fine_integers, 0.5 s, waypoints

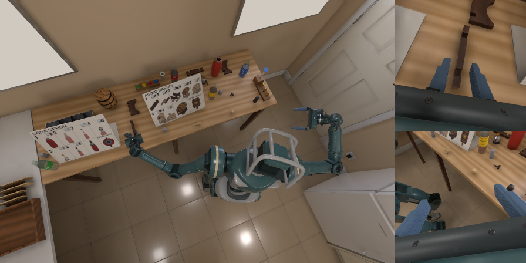R 358 -275 328, 17 82 -55, 99 -12 11, 110. L 237 763 73, 69 33 -65, 44 -90 1, 34. Base. Camera -111 377 1380, 30 -5 -95, 7 -99 7
35799,-27500,32827,-17233,-16160,-10430,11000,23670,76308,7307,-26274,-6093,-12150,3382,0,0,0

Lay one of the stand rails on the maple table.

35793,-27500,32823,-17232,-16160,-10429,11000,26853,77473,2472,-26446,-5797,-11953,3382,-2,3,0
